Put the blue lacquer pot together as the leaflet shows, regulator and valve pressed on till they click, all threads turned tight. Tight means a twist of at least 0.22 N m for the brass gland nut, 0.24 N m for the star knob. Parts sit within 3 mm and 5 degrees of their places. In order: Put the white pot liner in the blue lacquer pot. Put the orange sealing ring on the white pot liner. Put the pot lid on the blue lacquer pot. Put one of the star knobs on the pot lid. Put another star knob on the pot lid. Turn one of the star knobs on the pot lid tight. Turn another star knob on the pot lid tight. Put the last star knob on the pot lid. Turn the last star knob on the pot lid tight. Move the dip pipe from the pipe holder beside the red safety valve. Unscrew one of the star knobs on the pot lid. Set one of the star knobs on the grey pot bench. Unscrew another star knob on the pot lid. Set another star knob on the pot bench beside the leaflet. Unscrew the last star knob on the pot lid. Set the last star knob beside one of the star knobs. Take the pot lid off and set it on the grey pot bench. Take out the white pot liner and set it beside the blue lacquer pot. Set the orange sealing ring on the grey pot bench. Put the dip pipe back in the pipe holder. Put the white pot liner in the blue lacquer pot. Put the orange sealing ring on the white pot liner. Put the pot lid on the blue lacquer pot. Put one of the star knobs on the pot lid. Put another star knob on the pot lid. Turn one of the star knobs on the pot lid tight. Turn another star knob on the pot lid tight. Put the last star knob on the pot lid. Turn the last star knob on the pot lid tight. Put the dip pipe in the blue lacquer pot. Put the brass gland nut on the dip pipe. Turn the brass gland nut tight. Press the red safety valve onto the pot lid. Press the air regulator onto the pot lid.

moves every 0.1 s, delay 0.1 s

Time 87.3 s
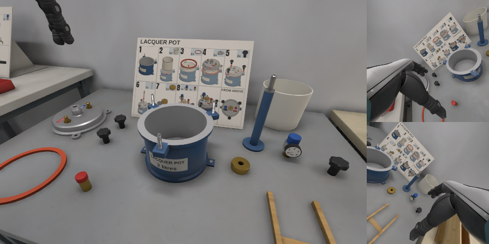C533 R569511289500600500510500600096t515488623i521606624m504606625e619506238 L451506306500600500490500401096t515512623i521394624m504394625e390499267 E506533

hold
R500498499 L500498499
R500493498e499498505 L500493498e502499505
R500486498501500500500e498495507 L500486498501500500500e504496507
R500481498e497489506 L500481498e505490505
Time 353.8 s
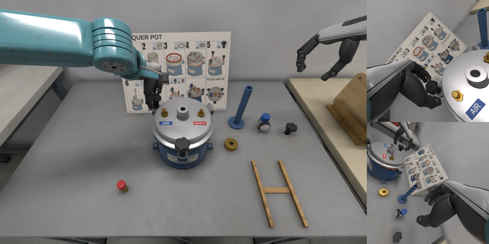C550 R582560345500600500429500570042t515518625i521575625m504575625e624529264 L477581345500600500482500402050t516488625i521424626m504423625e405518294 E500550

Lt500492499i500507499m500504499
Lt500497500i500499500m500500501
Lt500494499i500501499m500501500
Lt500499500i500496500m500498500
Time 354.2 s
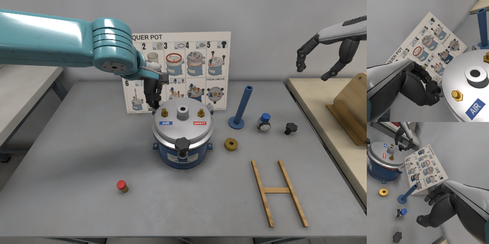C550 R582560345500600500429500570042t515518625i521575625m504575625e624529264 L477581345500600500482500402041t516482624i521426625m504425625e405518294 E500550

Lm500499500
Lt499498500i500502500m500503500
L500500500500499500500t499496500i500504500m500504500
L501500500500498500500t500495500m500505500
L501500500500498500500t500496500i500504500m500505500e502496500
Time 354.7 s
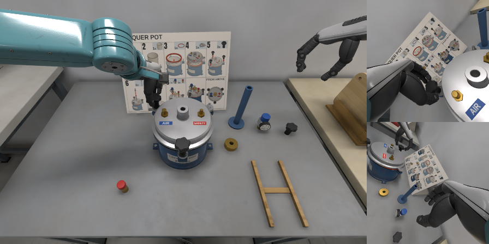C550 R582560345500600500429500570042t515518625i521575625m504575625e624529264 L477581345500600500483500401037t515480624i521427625m504427625e405518294 E500550

L500500500500498500500t500496500i500504500m500505500
L499499500500497500500t500496500m500505500
L500500500500495500500t500501500i500499500m499500500
L500500500500494500500t500494498i500503499m500501499
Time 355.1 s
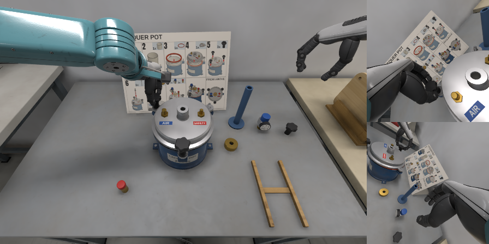C550 R582560345500600500429500570042t515518625i521575625m504575625e624529264 L477581345500600500487500401031t515477624i521430625m504432626e406517294 E500550

L500500500500493500500t501487497i500507498m500503498
L500499500500490500500
L500499500500487500500i499507499m500505499
L500499500500484500500i499508499
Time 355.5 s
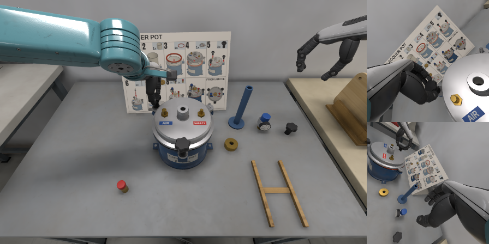C550 R582560345500600500429500570042t515518625i521575625m504575625e624529264 L477581345500600500503500400029t515475624i521431625m504431625e409516295 E500550

L500500500500480500500t501488498
L500500501500470500500i500509498m501506498e529494508
L500499500500460501500t500487497
L500498500500454501500t500486496
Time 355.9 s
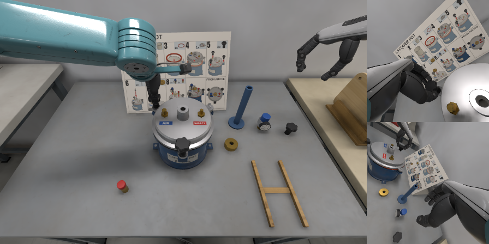C550 R582560345500600500429500570042t515518625i521575625m504575625e624529264 L477581345501600500536500407029t516475624i521431625m504432625e420515298 E500550

L500499500500453500500t501483495i499510497m500506498
L500500501500453500500i499511497e541507507
L500500500500453501500t501483496
L500500499500453501500e538507502
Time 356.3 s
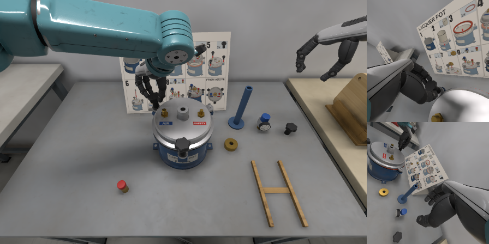C550 R582560345500600500429500570042t515518625i521575625m504575625e624529265 L476580345500600500591500459028t515475624i521432625m504432625e436518302 E500550

L499500499500457500500e535503500
L500499500500473500500
L500499500500490500500
hold
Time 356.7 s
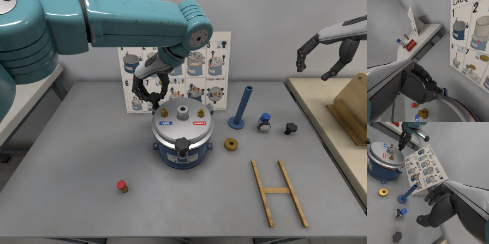C550 R582560345500600500429500570042t515518625i521575625m504575625e624529264 L476580345500600500600500500028t515475624i521432625m504432625e446520301 E500550

hold
hold
L500498500
L500497500
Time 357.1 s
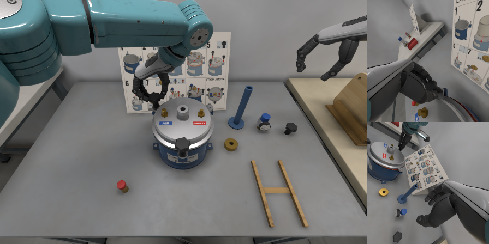C550 R582560345500600500429500570042t515518625i521575625m504575625e624529264 L476580345500600500600500500028t515475624i521432625m504432625e446520301 E500550

L500496500
L500496500
L500495500
L500496500
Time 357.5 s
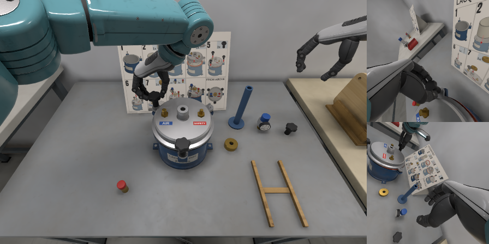C550 R582560345500600500429500570042t515518625i521575625m504575625e624529264 L476579345500600500600500499028t515475624i521432625m504432625e446519301 E500550

L500497500
hold
hold
hold
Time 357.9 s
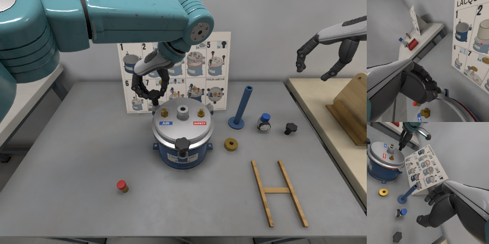C550 R582560345500600500429500570042t515518625i521575625m504575625e624529264 L476578345500600500600500499028t515475624i521432625m504432625e446518301 E500550

L500492500
L499483500e500489497
L497479501500504500500e497482495
L493483503500508500500e494480495
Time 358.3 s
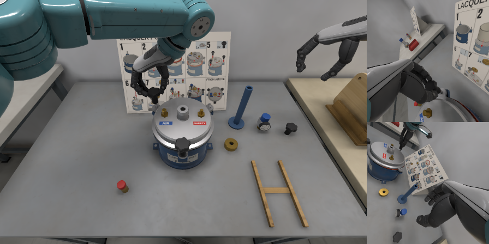C550 R582560345500600500429500570042t515518625i521575625m504575625e624529264 L476572345500600500600500497028t515475624i521432625m504432625e445514300 E500550

L489493506500513500500e487485496
L486503507500517500500e482490498
L485511507500519500500e477497500
L485510508500519500500
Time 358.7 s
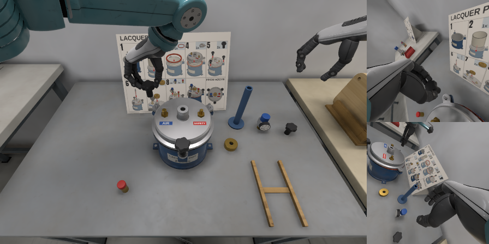C550 R582560345500600500429500570042t515518625i521575625m504575625e624529264 L471572348500600500597500475028t515475624i521432625m504432625e438510299 E500550

L485510508500518500500
L485509508500518500500
L485510508500519500500
L484510508500519500500
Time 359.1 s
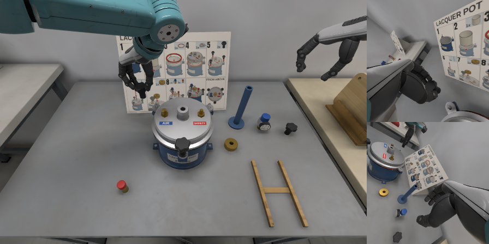C550 R582560345500600500429500570042t515518625i521575625m504575625e624529264 L464576351500600500586500450028t515475624i521432625m504432625e428510298 E500550

L484510507500518500500
L485510508500518500500t500483496m501507498
L485510508500519500500
L484510508500519499500
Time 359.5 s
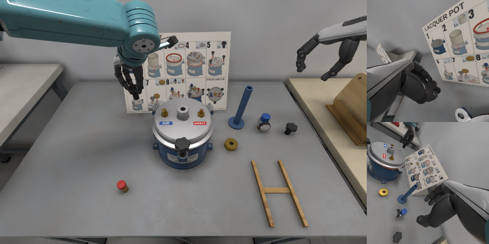C550 R582560345500600500429500570042t515518625i521575625m504575625e624529264 L458580354499600500572500431028t515475624i521432625m504432625e417512297 E500550

L484512508501518499500
L485515508501518500500
L486524507500518500500
L486532506500516500500
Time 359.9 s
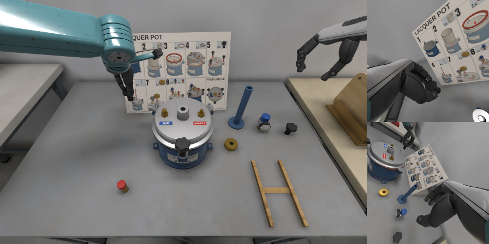C550 R582560345500600500429500570042t515518625i521575625m504575625e624529264 L451588358500600500547500412028t515475624i521432625m504432625e407516294 E500550

L489538505500512500500
L493540504500508500500e495519502
L496540502500505499500e500519504
L498539501500503499500e503520505
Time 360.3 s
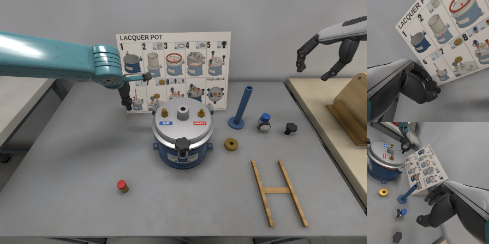C550 R582560345500600500429500570042t515518625i521575625m504575625e624529264 L448604359500600500535500406028t515475624i521432625m504432625e404524295 E500550

L499533500e503519504
L500524500e502518503
L500513500501500500500e499513501
hold
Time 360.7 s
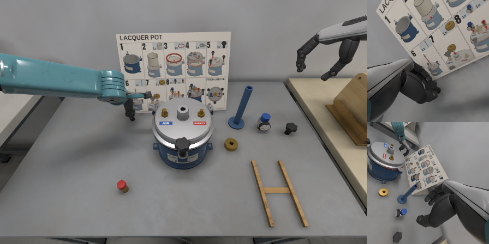C550 R582560345500600500429500570042t515518625i521575625m504575625e624529264 L448615360500600500534500406028t515475624i521432625m504432625e405532296 E500550

hold
hold
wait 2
L500501500
L500503500
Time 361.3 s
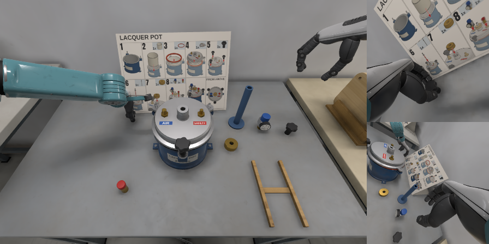C550 R582560345500600500429500570042t515518625i521575625m504575625e624529264 L448615359500600500534500406028t515475624i521432625m504432625e405532296 E500550

L500505500
L500506500
L500505500
hold
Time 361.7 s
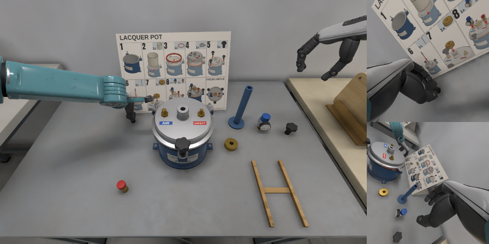C550 R582560345500600500429500570042t515518625i521575625m504575625e624529264 L448617359500600500534500406028t515475624i521432625m504432625e405533296 E500550

hold
Rt500499500i500502500m501502500 Lt501487497i499508498m500505498
L500502500t500496499i500503499m500502499
L500501500t500501500i500499500m500499500
R499500500500501500500t500499500m500501500 L499499500t500501500
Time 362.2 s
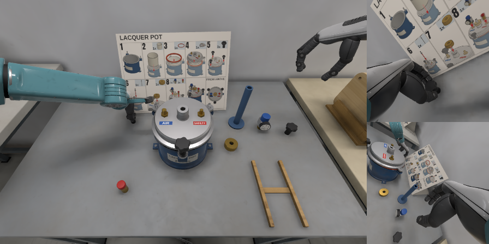C550 R582560345500600500429500570045t515517624i521577625m504577625e624529264 L448617360500600500534500406030t515476624i522431625m504432625e405533296 E500550

R492500497500503500500 L500492500t500502500i500498500m500498500
R484500492500507500500 L500483500t500502500i500498500m500497500
R473500486500512500500 L500474499500501500500t500505500i500494500m500494500
R464501482500516501500 L500468497500503500500i500495500e493480494
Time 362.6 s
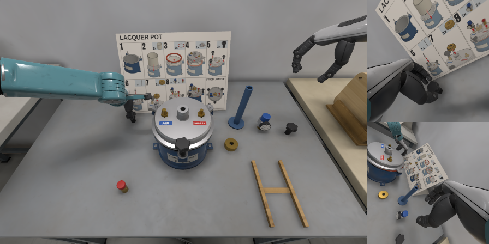C550 R574560341501600500439500579046t515517624i521577625m504577625e625529263 L448609359500600500533500406039t515480624i522426625m504427625e403530295 E500550

R459501480500518501500 L499461493500508500500t500503500i500497500e487474489
R457501479500519500500 L497455489500512500500
R456501479500520500500 L497451486499515500500
R455501479500520501500 L497449485499516500500t501500500
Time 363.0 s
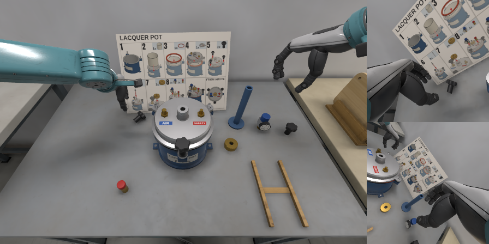C550 R556561332501600501463500593046t515517624i521577625m504577625e623526265 L447590354500600500515500401042t514482624i522425625m504425625e396520289 E500550

R456501479499520501500e482485524 L498449485500516500500e479476475
R456501479499519501500e475480529 L497449485500516500500e482476475
R456501479500519501500e468481534 L497451486499516500500
R456501479500520500500e460481536 L497454487499514500500e492491487
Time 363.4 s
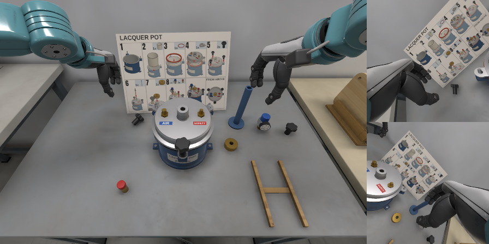C550 R540561324500600500487500599046t515517624i521577625m504577625e613519277 L445571349500600500495500400042t515482624i522425625m504425625e388510279 E500550

R456501479500520500500e453480536 L499464490500511500500e490492485
R456501478499520501500e446479533 L498475493500508500500
R456502478499520501500 L499488496
R456500479500519500500e437476522
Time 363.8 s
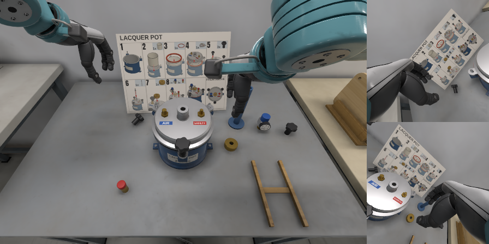C550 R521562315500600500516500599046t515517624i521577625m504577625e591511291 L445560346500600500483500402042t515482624i522425625m504425625e385508274 E500550

R455502479500519500500e433466510
R457504479500519500500e432468502
R461513481500517500500e439486503 L500500500500501500500
R468524484500514501500e448504506
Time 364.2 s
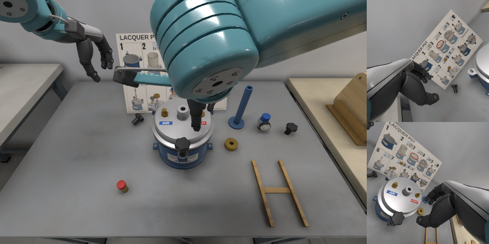C550 R503564306501600500541499591046t515517624i521577625m504577625e563500294 L445560345500600500482500402042t515482624i522425625m504425625e385508274 E500550

R480534490500510501500e465514508
R490538495
R496534499
R499525500499500500500
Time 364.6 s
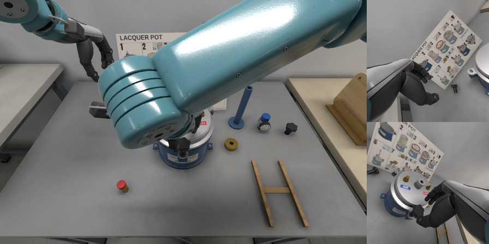C550 R498579304500600500549500587046t515517624i521577625m504577625e551507297 L445560345500600500482500402042t515482624i522425625m504425625e385508274 E500550

R500514499
hold
hold
hold
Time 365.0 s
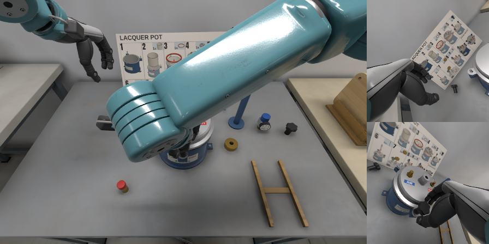C550 R498582303500600499550500587046t515517624i521577625m504577625e551509298 L445560346500600500482500402042t515482624i522425625m504425625e385508274 E500550

R500499502501499500500t500505500i500495500m500495500
R499499504
R500500503500498500500t500505500i500495500m500495500
R500500501500497500500t500505500i500496500m500495500
R500500500500496500500t500505500i500496500m500495500
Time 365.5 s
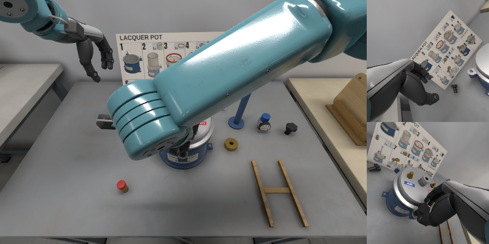C550 R497582305500600500548500588036t515521625i521572625m504572625e551509298 L445560346500600500482500402042t515482624i522425625m504425625e385508274 E500550

R500500500500496500500t500499500i500496500m500495500
R500500500500495500500i500496500m500495500
R500500500500493500500t500502500i501500500m500499500
R500500500500492501500t501518496i500491498m500496498
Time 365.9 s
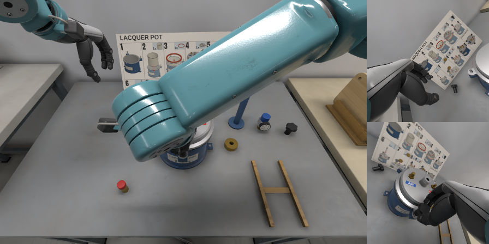C550 R497582304500600500541500591032t515521625i521568625m504567626e553509298 L445560345500600500482500402042t515482624i522425625m504425625e385508274 E500550

R500500499500491500500t502532490i499483494m500491496
R500500500500489500500t502531490i499483494m500490496
R500500501500488500500t502530490i499481494
R500500500500486500500t502534487i499479493m501489496
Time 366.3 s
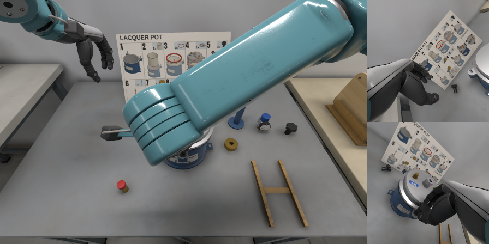C550 R497582304500600500528500596027t517524624i521567625m503566625e557509298 L445560346500600500482500402042t515482624i522425625m504425625e385508274 E500550

R500500500500484500500t502538484i499477491m501488495e513495498
R500500500500481500500t501539483i499476490
R500500501500476500500i499475490m501487494
R500500501500467500500
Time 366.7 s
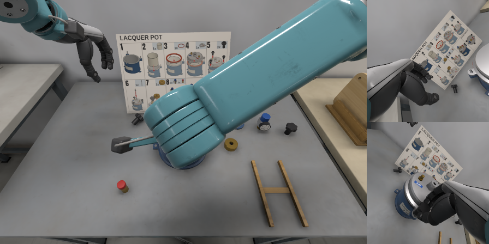C550 R497582304500600500498500600026t517525624i520567625m503566625e564508298 L445560346500600500482500402042t515482624i522425625m504425625e385508274 E500550

R500500500500459500500
R500500500500452500500e550506492
R500500500500448500500
R501500500500451500500e536500487
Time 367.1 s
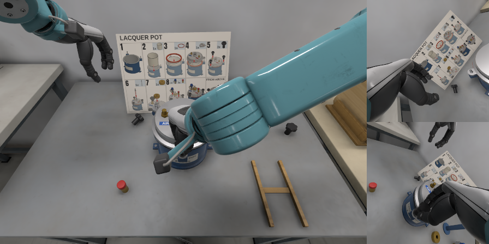C550 R497582304501600500437500578026t518525624i520567625m503566625e582510295 L445560345500600500482500402042t515482624i522425625m504425625e385508274 E500550

R501500500499456500500t499538483m502487495
R501500500499460500500e513494492
R501500501500464501500
R500500501500466501500e509518504 L500500500
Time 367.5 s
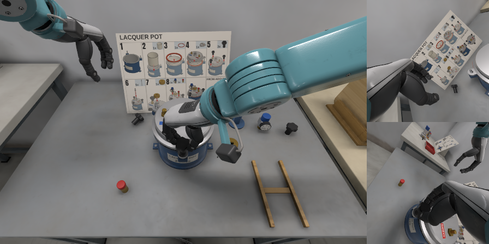C550 R497582304501600500406501535026t517526624i520568625m504567625e589509292 L445560345500600500482500402042t515482624i522425625m504425625e385508274 E500550

R500500501500469501500e510536508
R500500501500480501500
hold
hold
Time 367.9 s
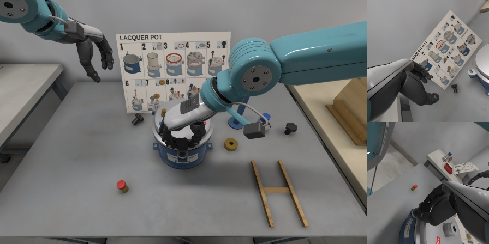C550 R497582304499600501400499500027t516526624i520568625m504567625e591519294 L445560346500600500482500402042t515482624i522425625m504425625e385508274 E500550

hold
Rt499529489i500481493m501489496
Rt499510498i500493499m500496499
Rt500499500i500501500m500501500
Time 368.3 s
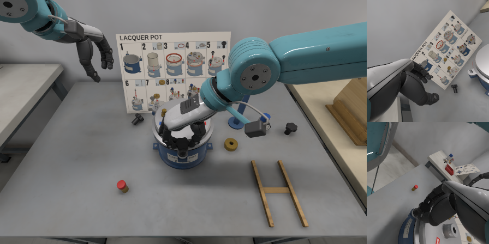C550 R497582304499600501400499500027t516525624i521567625m504567625e591519294 L445560346500600500482500402042t515482624i522425625m504425625e385508274 E500550

Rt500499500
Rt500499500i499502500m500502500
R500500500t500499500i499502500m500502500
Rt499494500i500506500m500506500
Rt499489500i500513500m500511500
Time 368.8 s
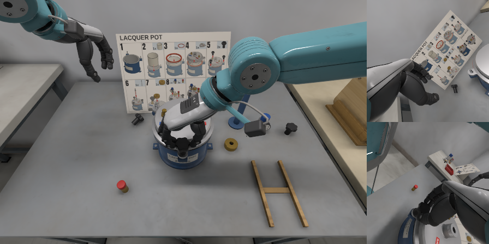C550 R497582304499600500400499500033t517522624i520571625m504570625e591519294 L445560346500600500482500402042t515482624i522425625m504425625e385508274 E500550

Rt499486500i501516500m500515500
R500500500t499485500i501517500m500517500
Rt500484500i501517500m501517500
Rt500486500i500514500m501515500
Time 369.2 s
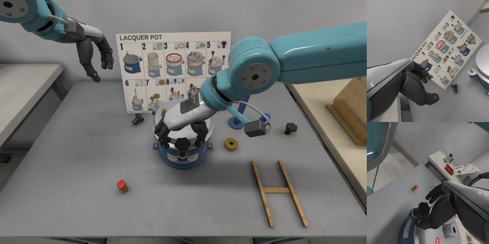C550 R497582304499600500400499500067t515506625i521590626m504587626e591519294 L445560346500600500482500402042t515482624i522425625m504425625e385508274 E500550

Ri500507500
Ri500501500
hold
hold
